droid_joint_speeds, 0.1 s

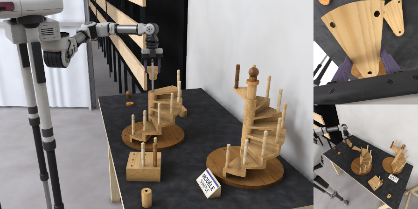R joints -48 100 86 99 71 88 -116, 736 -54 252, -7 -14 -99, 90 -43 0, 60. Torso joints 683. Base. Camera -178 -1591 746, 49 80 -36, 85 -52 0

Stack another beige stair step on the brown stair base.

[0.34, 0.26, -0.29, -0.02, -0.32, 0.25, 0.11, 0.54, 0.000, 0.000, 0.000, 0.00]
